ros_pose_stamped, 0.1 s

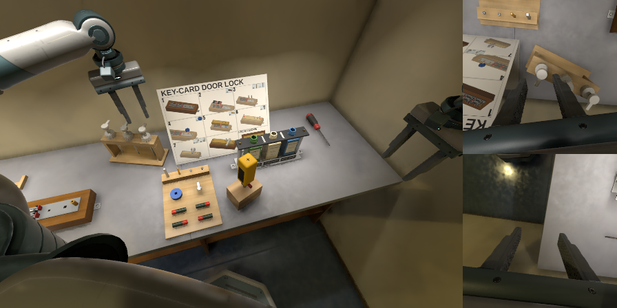R 568 -318 221, 0 0 -100, 84 55 0, 68. L 507 487 230, 0 0 -100, -73 68 0, 47. Base. Camera 126 25 661, 59 20 -78, 31 -95 0
right_pose: {position: {x: 0.5684, y: -0.3176, z: 0.2205}, orientation: {x: 0.474, y: 0.880, z: 0.002, w: 0.000}}
right_gripper: {position: 0.0679}
left_pose: {position: {x: 0.5067, y: 0.4865, z: 0.2303}, orientation: {x: 0.400, y: -0.917, z: 0.001, w: 0.000}}
left_gripper: {position: 0.0471}
base: {forward: 0.0000, left: 0.0000, turn_left: 0.000}

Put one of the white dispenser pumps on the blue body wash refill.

right_pose: {position: {x: 0.5691, y: -0.3179, z: 0.2199}, orientation: {x: 0.474, y: 0.880, z: 0.002, w: 0.000}}
left_pose: {position: {x: 0.5060, y: 0.4900, z: 0.2114}, orientation: {x: 0.405, y: -0.914, z: -0.001, w: -0.001}}
